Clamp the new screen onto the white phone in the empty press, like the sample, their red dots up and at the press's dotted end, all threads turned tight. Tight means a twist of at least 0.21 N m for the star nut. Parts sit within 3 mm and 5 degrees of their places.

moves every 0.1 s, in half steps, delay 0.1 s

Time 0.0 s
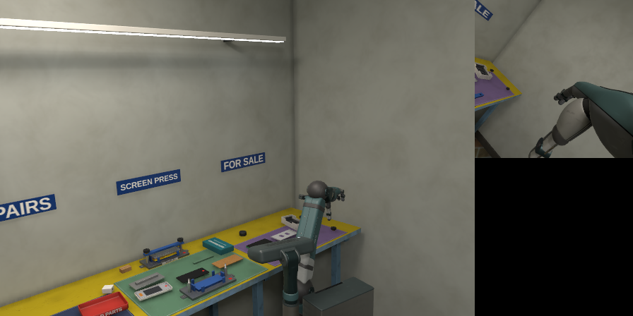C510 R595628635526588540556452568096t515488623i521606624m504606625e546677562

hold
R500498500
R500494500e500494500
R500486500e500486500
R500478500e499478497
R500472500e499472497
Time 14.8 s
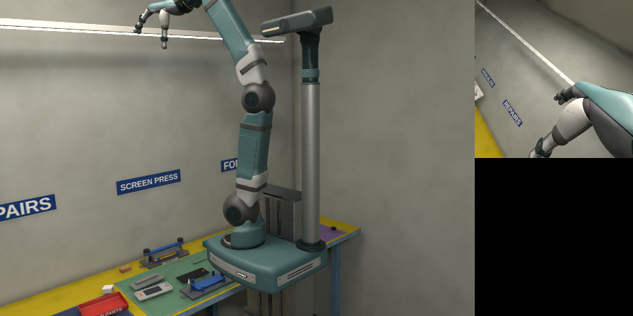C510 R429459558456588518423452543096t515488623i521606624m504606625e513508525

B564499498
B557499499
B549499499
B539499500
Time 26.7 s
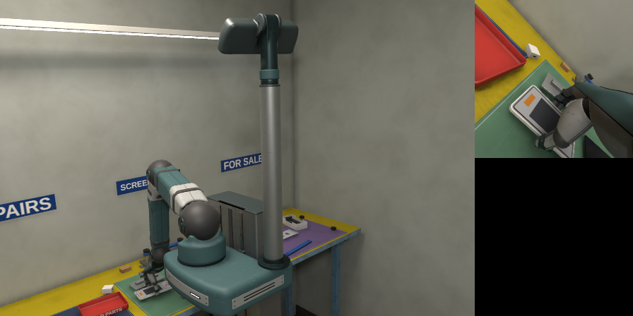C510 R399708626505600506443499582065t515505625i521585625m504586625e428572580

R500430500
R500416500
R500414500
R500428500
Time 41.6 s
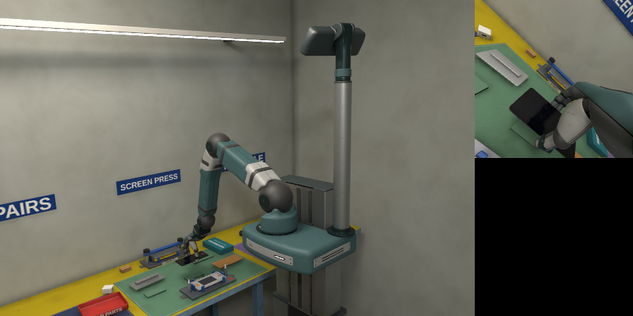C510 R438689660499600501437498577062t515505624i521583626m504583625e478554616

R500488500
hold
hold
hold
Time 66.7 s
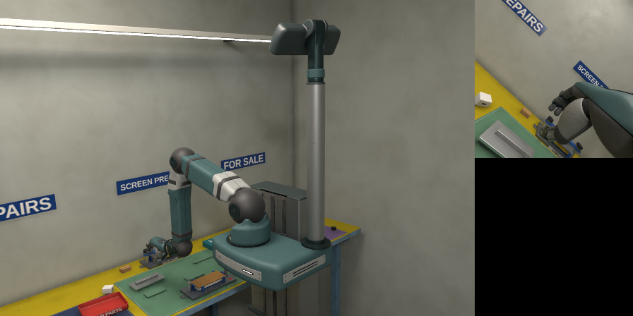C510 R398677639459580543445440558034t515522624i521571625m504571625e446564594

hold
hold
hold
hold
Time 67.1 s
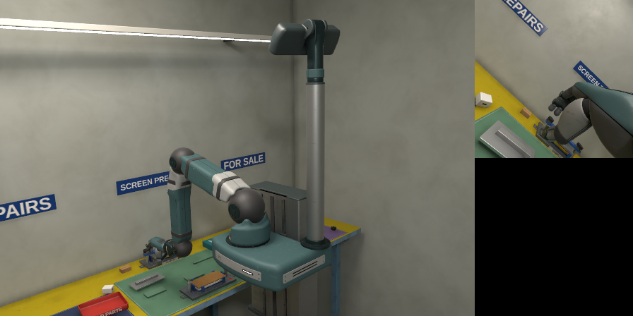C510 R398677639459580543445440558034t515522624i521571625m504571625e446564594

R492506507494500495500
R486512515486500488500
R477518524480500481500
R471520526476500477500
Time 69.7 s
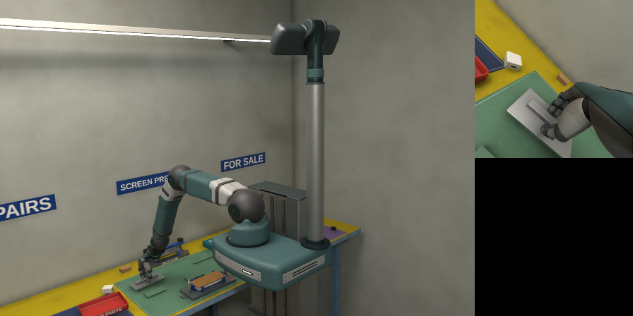C510 R387708649499600501431499572024t515527624i521565625m504567625e443581597

Rt500504500i500495500m500496500
Rt500504500i500495500m500496500
Rt500504500i500499500m500496500
Rt500502500m500496500
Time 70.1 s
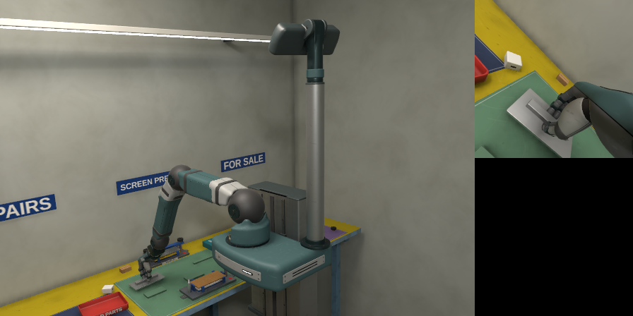C510 R387707649499600501431498572015t515531624i521561626m504562625e443581597

Rt500501500i500497499m500501500
Rt500508498i500492498m500498499
Rt501515495i499487496m500496498
Rt502520493i499485495m500494497
R500496500i499486495
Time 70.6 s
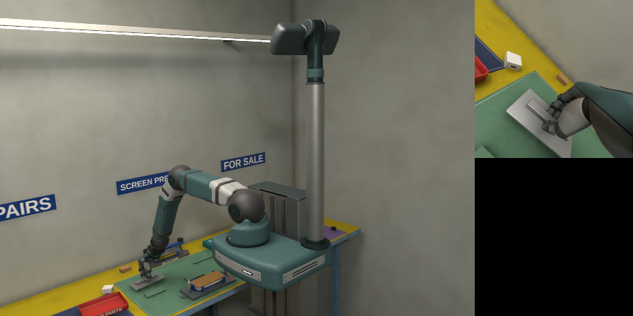C510 R387707649499600501431499572012t515533625i521559626m504560625e443581597

R500486500t502520493i499486495m500494498
R500470500
R500452500
R500434500
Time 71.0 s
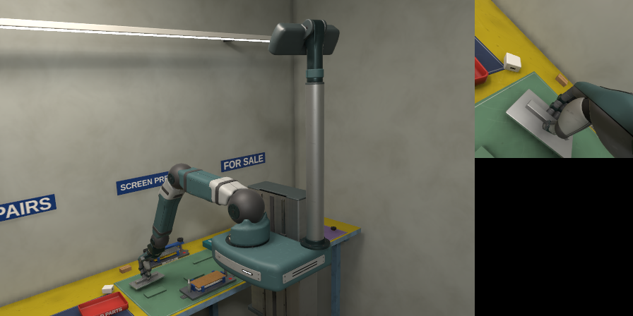C510 R387705649499600501431499572011t515533624i521559626m504560625e443578596

R500422500
R500424500
R500434500
R500456500
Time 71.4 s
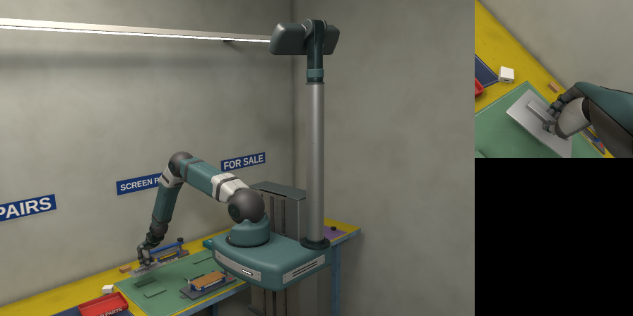C510 R387691649499600501431498572011t515533624i521559626m504560625e445566594

R500478500
hold
hold
hold
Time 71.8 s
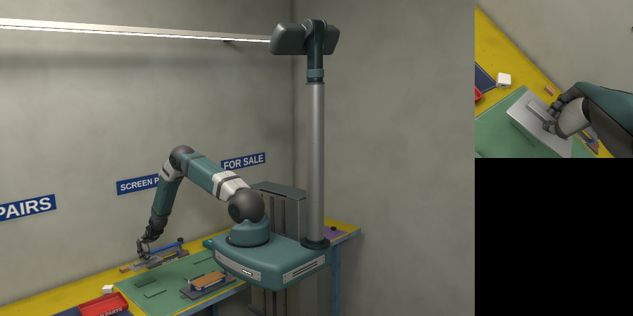C510 R387685649499600501431499572011t515533624i521559626m504560625e446562593

B496500500
B484500500
B468500500
B454500500
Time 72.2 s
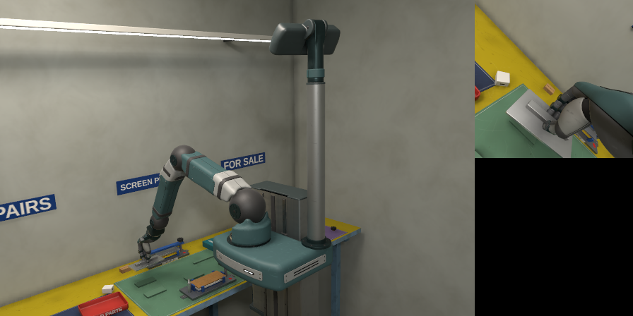C510 R389686651499600501431499572011t515533624i521559626m504560625e448562595

B445500500
B443500499
B448500499
B460500500
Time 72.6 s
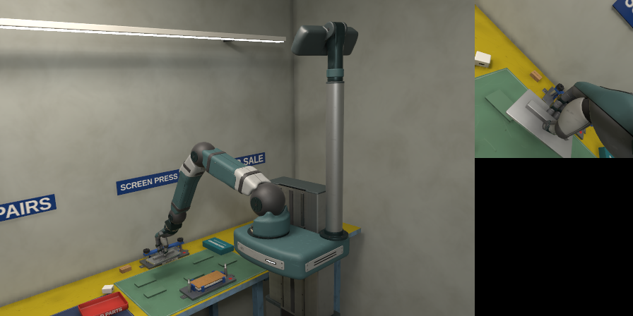C510 R407686666499600501431498572011t515533624i521559626m504560625e463562608

B476500500
hold
hold
hold
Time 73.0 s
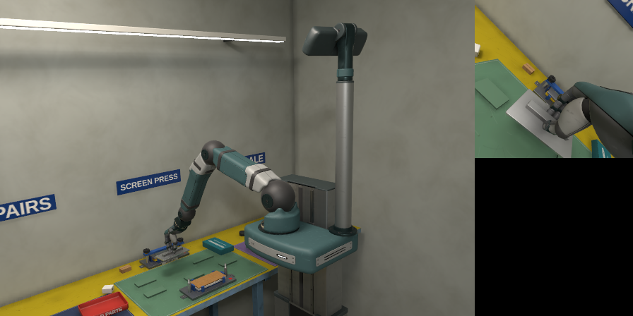C510 R414685672499600501431498572011t515533624i521559626m504560625e472562616

hold
hold
hold
hold
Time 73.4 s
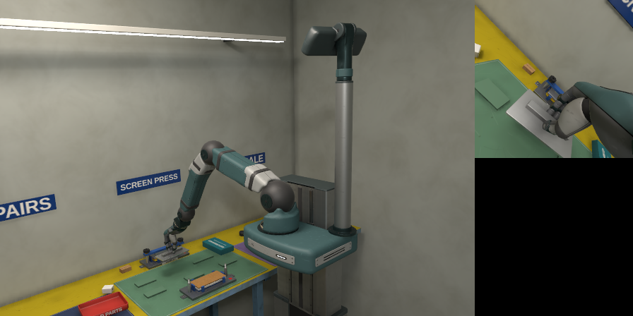C510 R413686671499600501431498572011t515533624i521559626m504560625e472562615

hold
R502498501
hold
R502498496
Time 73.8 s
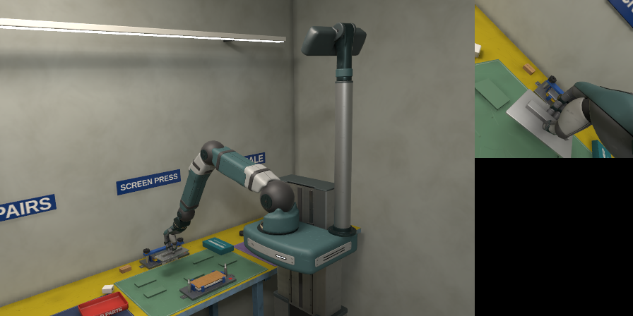C510 R413686671499600501431498572011t515533624i521559626m504560625e472562615

R519498485
R541498472500502500500
R567498456500504500500
R583498443500504500500
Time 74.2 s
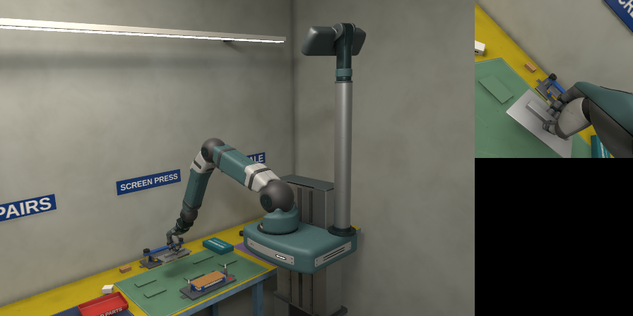C510 R418686667499600501432498573011t515533624i521559626m504560625e473559615

R589498435500504500500
R590500434500506500500
R590500434500506500500
R588500433500506500500
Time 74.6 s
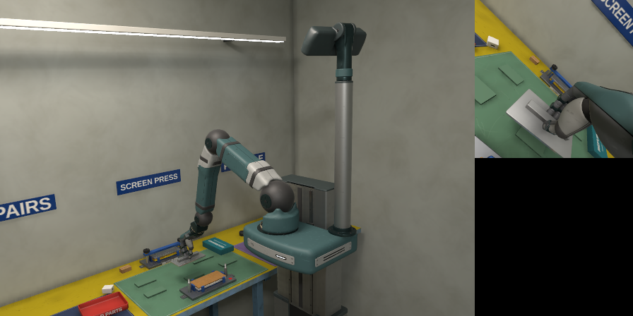C510 R436685654498600502434497575011t515533624i521559626m504560625e477551614

R586500432
R584506433498504499500
R565524448498504499500
R542544465
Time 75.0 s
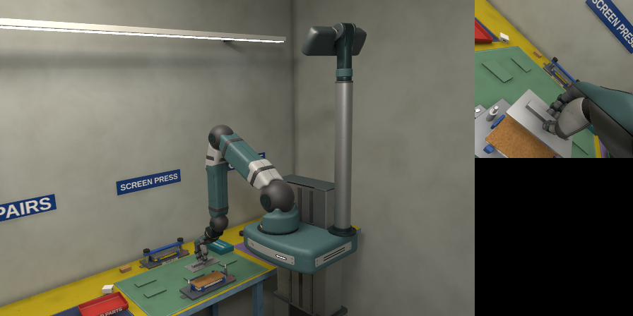C510 R454686641498600502437497577011t515533624i521559626m504560625e481546613

R519548485
R506538496
R500522500500500500500
hold
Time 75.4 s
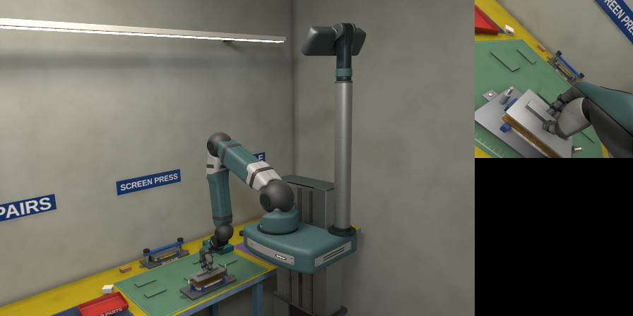C510 R457695638498600501437498578011t515533624i521559626m504560625e479554617

hold
hold
R502506501
R502512501t504520493m501493497
R500516500
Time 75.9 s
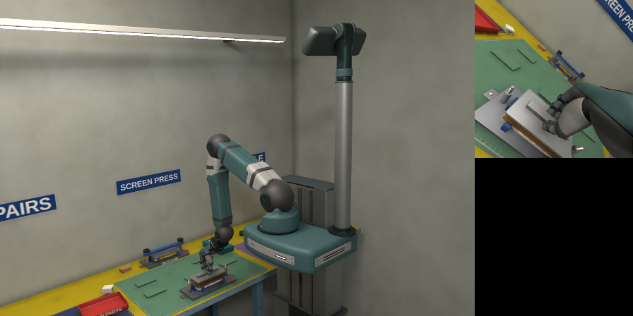C510 R457696638498600502437498578011t515533624i521559626m504560625e478556618

R500516500
R501514498
R500508500
R500504500
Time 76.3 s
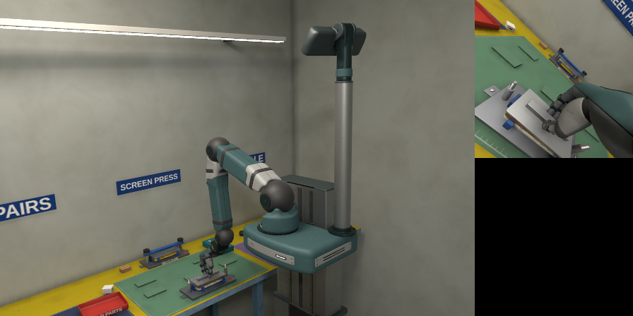C510 R457700638498600501437498578011t516533624i521559626m504559625e477559619

R500502500
R500502500
hold
hold
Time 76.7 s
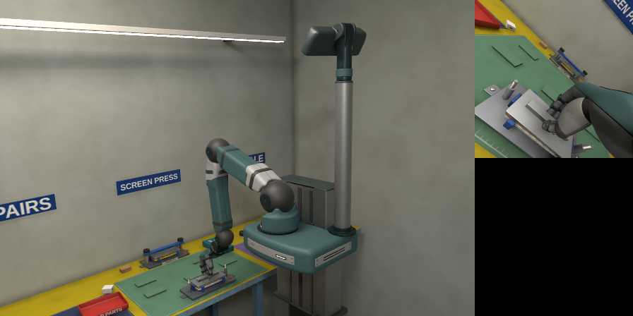C510 R457700638498600502437498578011t516533624i521559626m504559625e477560619

hold
Rt501510497i500493498m500497499
Rt501500500i500499500m500499500
Rt500498500i500502500m500502500
Rt500496500i500504500m500504500
Rt500494499i500509499m500507499
Rm500506500
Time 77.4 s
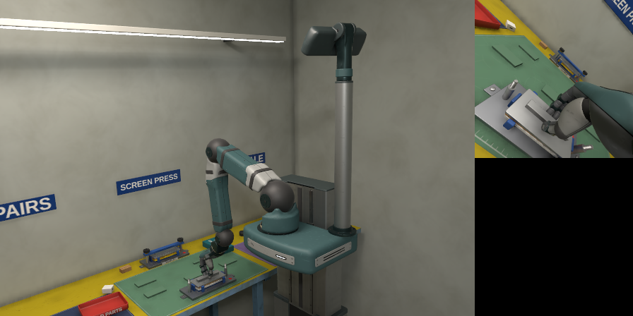C510 R457700638498600502437498578015t516531625i521561626m504561625e477560619

Rt500497500i500504500
hold
R500490500t500501500i500499500
R500474500502500501500
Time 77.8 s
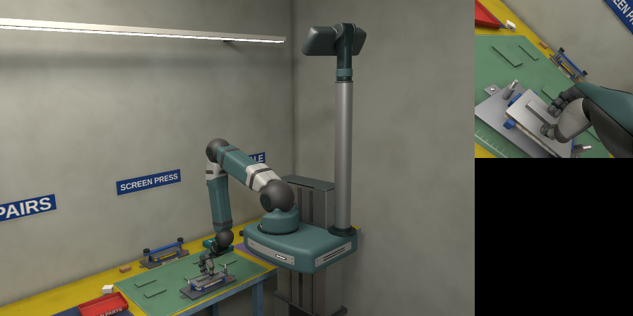C510 R457700638498600502437498578026t515526624i521568626m504567625e477560619

R502450496506500505500t500492500i500508500m500508500
R504430488512498508500
R506430480518498514500
R505448473522496518500
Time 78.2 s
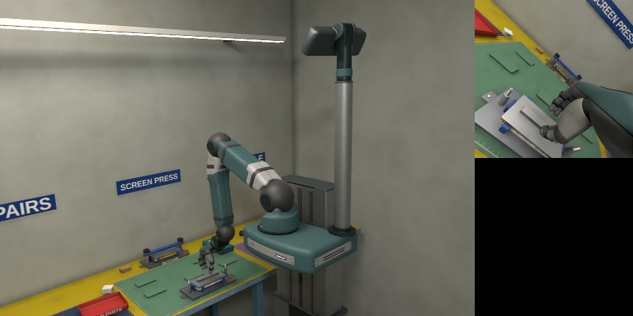C510 R457693637496600504437494578032t515523624i521571626m504571625e479553616

R505466469525496522500
R506476467527496523500
R508478466527496523500
R510478467527496523500
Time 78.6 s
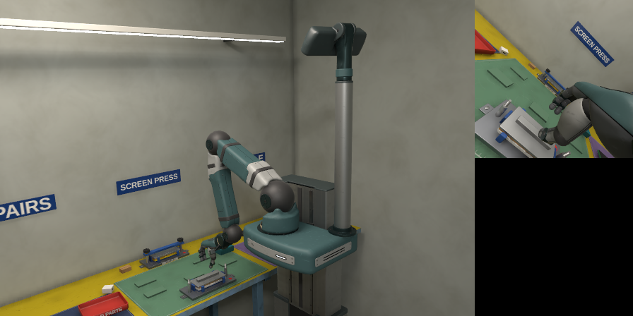C510 R458683633483597519437474573042t515518624i521575626m504575625e477553615

R508478471523496521500
R506482474520496517500
R505490482514496512500
R502496492
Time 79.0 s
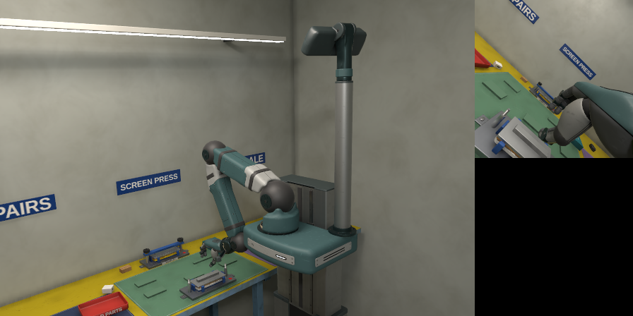C510 R459677627467587536441451564042t515518624i521575626m504575625e473563617

R499500497
hold
hold
hold
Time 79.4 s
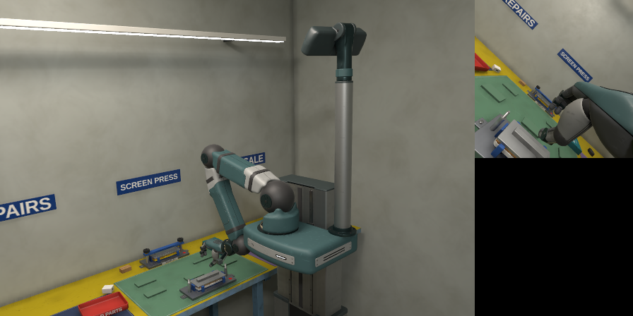C510 R459677626465585538442448562042t515518624i521575626m504575625e472566617

hold
B496500500
B490500500
B482500500
B474500500
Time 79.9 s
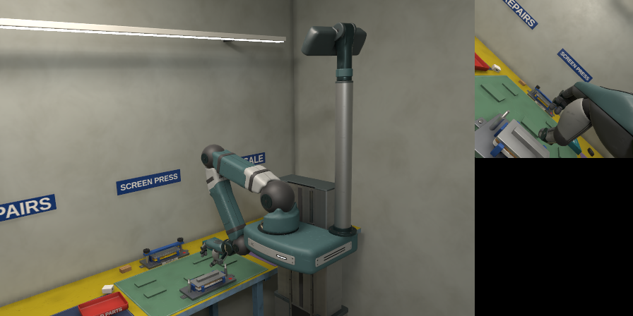C510 R460677626465585538442448562042t515518624i521575626m504575625e473566618

B466500500
B459500500
B452500500
B446500500
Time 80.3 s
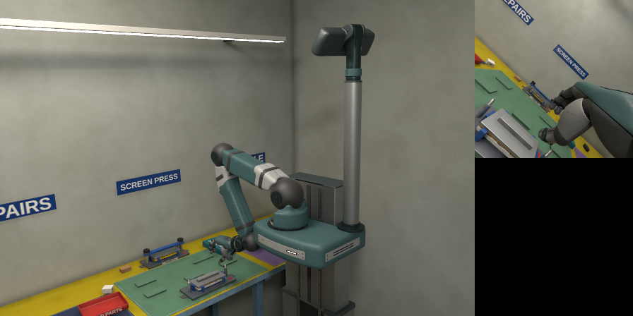C510 R470677635465585538442448562042t515518624i521575626m504575625e483566627

B441500500
B437500500
B432500500
B429500500
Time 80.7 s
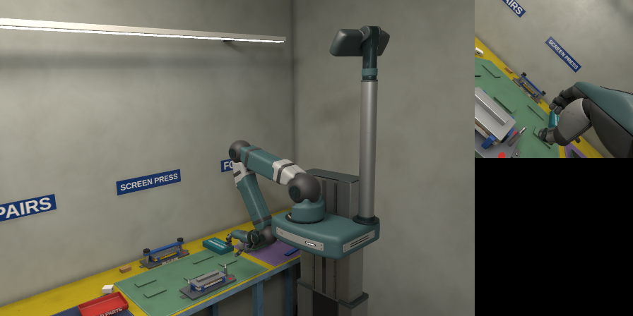C510 R486677648465585538442448562042t515518624i521575626m504575625e501566642

B426500500
B424500500
B423500501
B423500501
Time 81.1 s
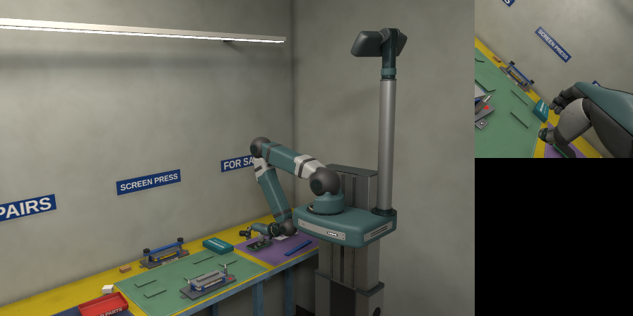C510 R511677669465585538442448562042t515518624i521575626m504575625e524566661

B425500500
B427500500
B428500500
B431500500
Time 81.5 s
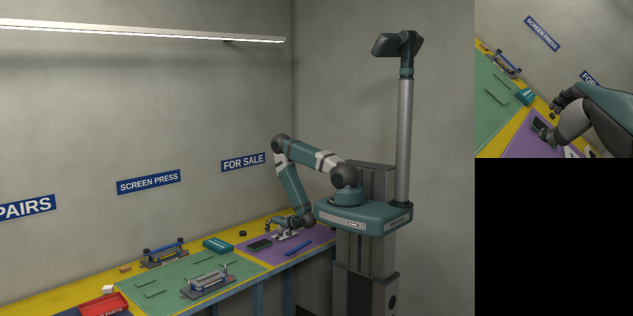C510 R535677689465585538442448562042t515518624i521575626m504575625e548566681

B435500500
B440500500
B446500500
B452500500
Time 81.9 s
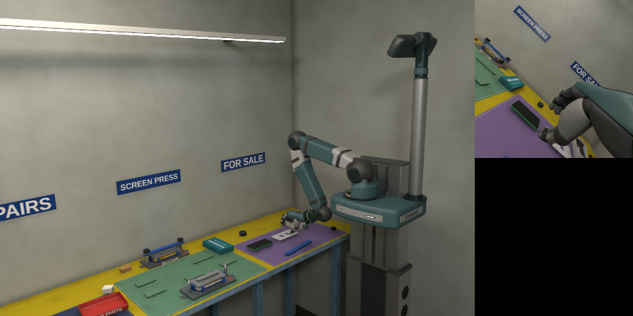C510 R556677707465585538442448562042t515518624i521575626m504575625e568566698

B458500500
B464500500
B472500500
B479500500
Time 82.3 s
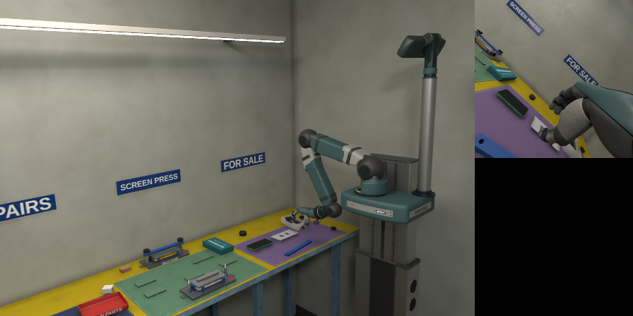C510 R569677718465585538442448562042t515518624i521575626m504575625e582566710

B487500500
hold
hold
hold
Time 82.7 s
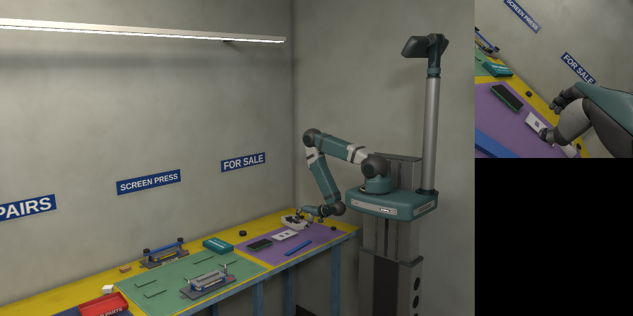C510 R574677722465585538442448562042t515518624i521575626m504575625e587566714

hold
hold
R498510504495500493500
R492522507488498485500
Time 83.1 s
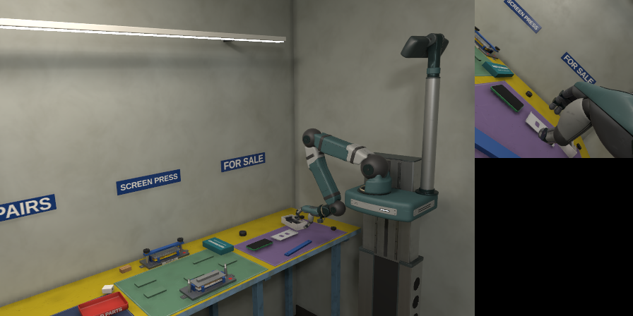C510 R574677722465585538442448562042t515518624i521575626m504575625e586566714

R487532512483496476500
R486538513479496471500
R488542514475496469500
R486548513475496469500
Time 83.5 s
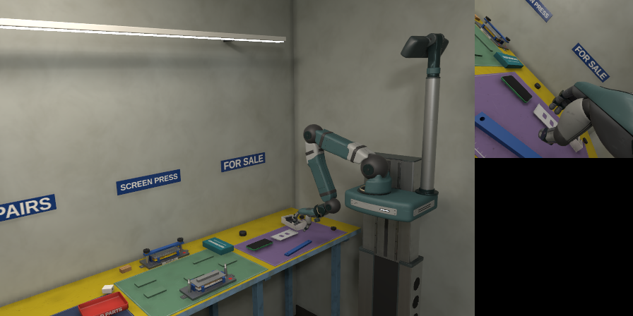C510 R572683724477593528434464566042t515518624i521575626m504575625e588560712

R486564513475496469500
R490580511476496472500
R495580506481498479500
R498570504488500487500
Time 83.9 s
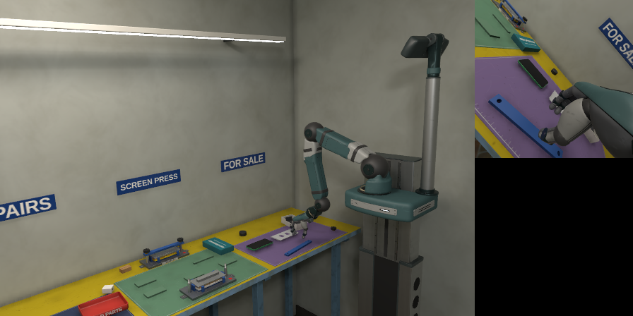C510 R570696726497599511427490568042t515518624i521575626m504575625e588559712

R500556500494500495500
R500542500
R500528500
R500518500
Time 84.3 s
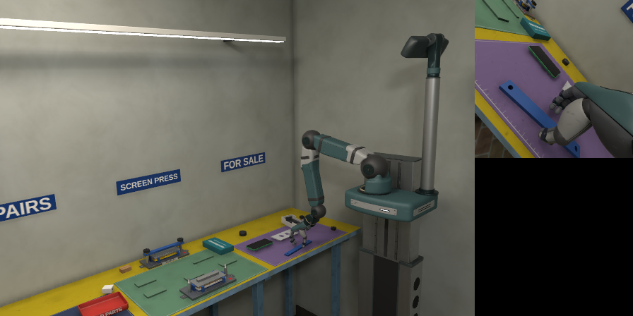C510 R570709726502600505427498568042t515518624i521575626m504575625e586569714

R500508500
hold
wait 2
Rt500506500i500494500m500495500
hold
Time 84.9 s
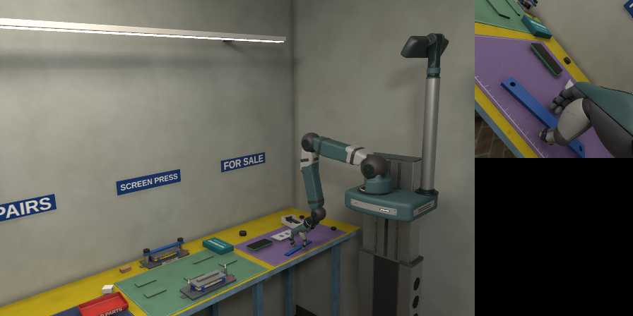C510 R570711726502600505427498568042t515518624i521575626m504575625e585571715

Ri500494500m500495500
Rt500505500i500493500m500495500
Ri500493500m500495500
Rt500504500i500493500m500495500
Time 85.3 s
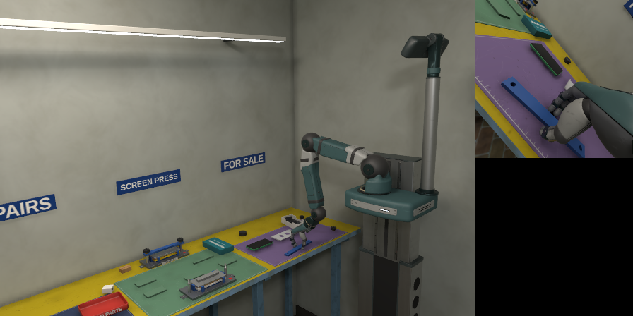C510 R570711726502600505427498568031t515523624i521568626m504569625e585571715

R500502500t500505500i500493500m500495500
Rt500506500i500493500m500495500
Rt500506500i500498499m500495500
Rt500501500m500495500
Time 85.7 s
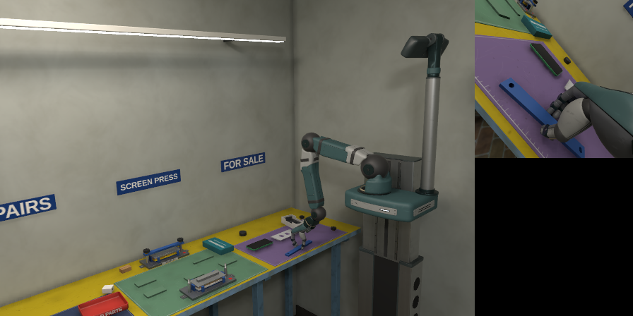C510 R570711726502600505427498568022t515525625i521561627m504563625e585571715

Rt500505498i499494498m500499499
Rt501511497i499489497m500498498
Rt501518496i499486497m500496498
Rt502520495i499486496m500495498
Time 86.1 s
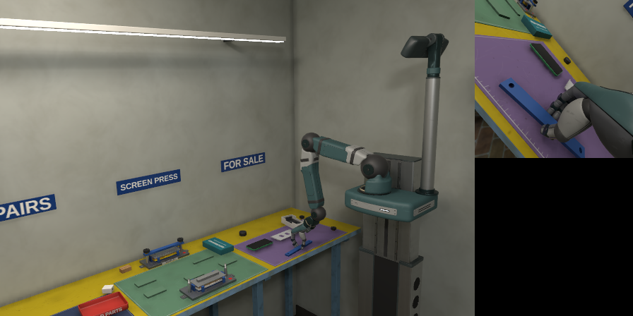C510 R570711726502600505427498568021t515525625i521561626m504561625e585571715

R500494500
R500482500t502519495
R500464500504500502500
R501446498509500509500
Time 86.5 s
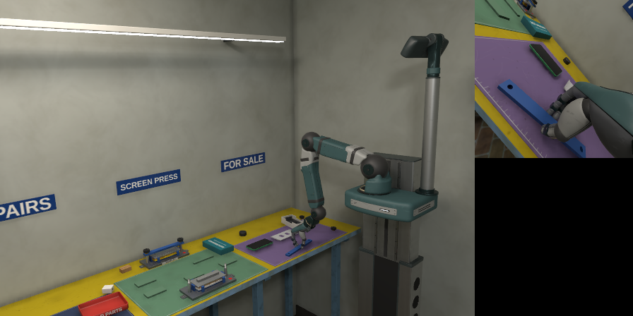C510 R570709726502600505427498568019t515526625i521559626m504561625e585569714

R504438497517500515500
R505440496525500522500
R505448496527500525500
R503450495529500526500
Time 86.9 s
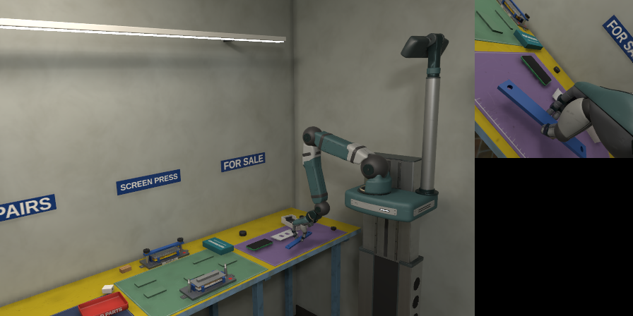C510 R570698726493598516427484567019t515526625i521559626m504561625e587563713

R503452495529500526500
R505452496529500526500
R505458496526500524500
R504464497522500523500
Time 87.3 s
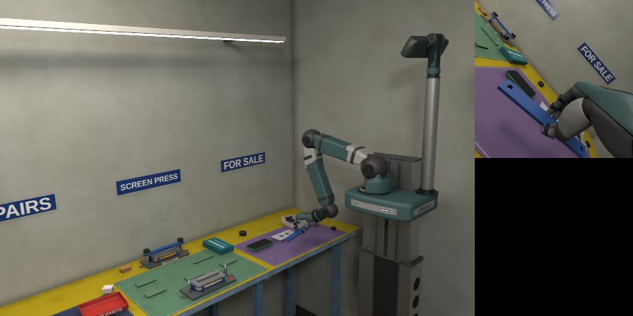C510 R570687726475590534433458561019t515526625i521559626m504561625e586567714

R502476496515500514500
R501490498508500506500
hold
hold
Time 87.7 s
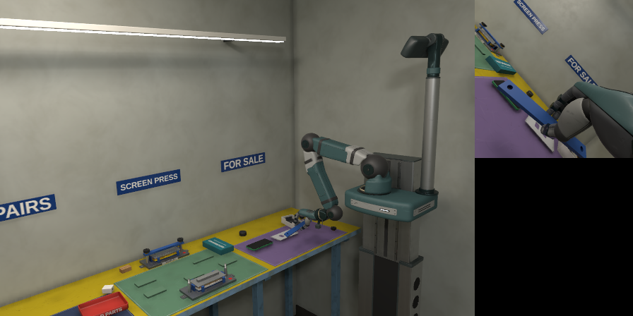C510 R571682726466583544438445556019t515526625i521559626m504561625e585572715

hold
B502500500
B507500500
B514500500
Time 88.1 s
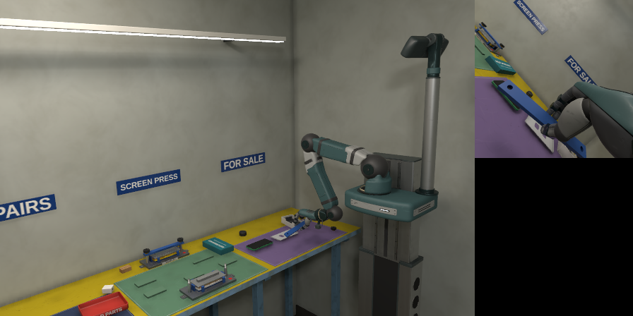C510 R570682726466583544438445555019t515526625i521559626m504561625e585572715

B522500500
B529500500
B537500500
B543500500
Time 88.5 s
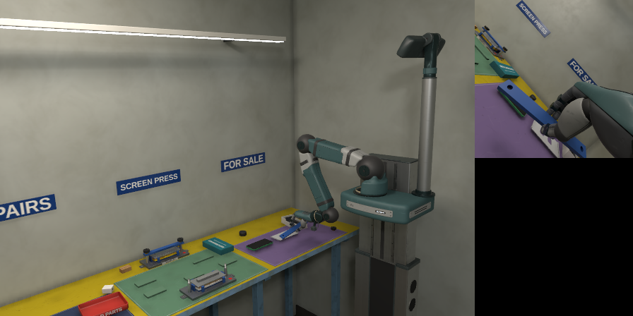C510 R563682719466583544438445555019t515526625i521559626m504561625e579572709

B550500500
B556500500
B561500500
B565500500
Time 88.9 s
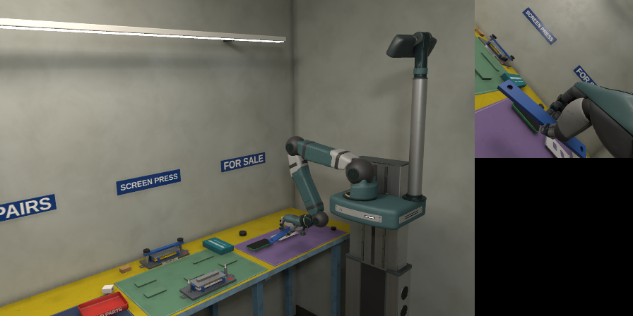C510 R547682706466583544438445555019t515526625i521559626m504561625e564572697

B569500499
B572500499
B574500500
B576500500
